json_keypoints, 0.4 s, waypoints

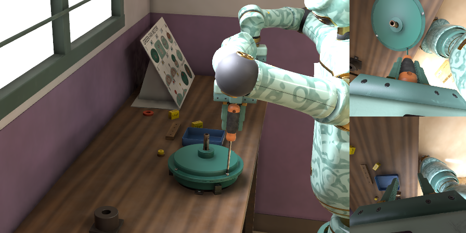R 381 -310 191, 0 0 -100, -99 -17 0, 52. L 383 115 202, 3 2 -100, -98 -17 -4, 31. Base. Camera 242 1558 801, 19 -91 -37, -98 -21 1
{"right": {"points": [380.9, -310.4, 311.3, 416.6, -304.1, 191.4, 345.4, -316.2, 191.3]}, "left": {"points": [378.6, 112.6, 321.8, 357.4, 110.6, 200.9, 408.1, 119.3, 202.9]}, "base": [0.0, 0.0, 0.000]}

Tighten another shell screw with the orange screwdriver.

{"right": {"points": [380.9, -310.5, 311.2, 416.6, -304.2, 191.3, 345.3, -316.4, 191.2]}, "left": {"points": [377.2, 116.8, 318.3, 364.9, 133.9, 198.3, 393.7, 102.5, 198.4]}, "base": [-0.3, 0.0, 0.000]}
